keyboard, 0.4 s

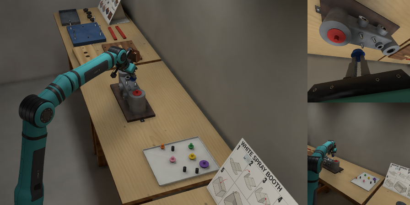R -122 1128 1836, 33 83 45, -82 1 58, 11. Camera 2167, 0 58 81, 100 0 0

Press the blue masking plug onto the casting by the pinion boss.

> a29 f7 w88 q6 x11
